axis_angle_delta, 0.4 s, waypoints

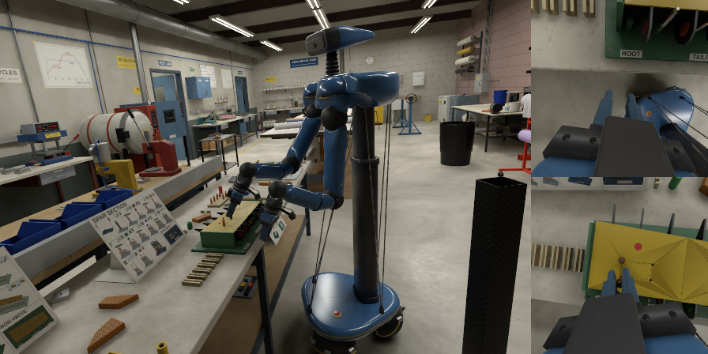R 577 220 923, 47 -1 -88, -1 -100 1, 13. L 424 351 859, 31 -14 -94, -43 -90 0, 26. Base. Camera 401 1585 1434, 0 -97 -25, -100 3 -9

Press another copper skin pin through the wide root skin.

right position: -0.1 0.2 -1.6; rotation: 0.91 -0.24 0.34 0.3; gripper: 0.0
left position: 0.0 0.0 0.0
base: 0.0 0.0 0.0
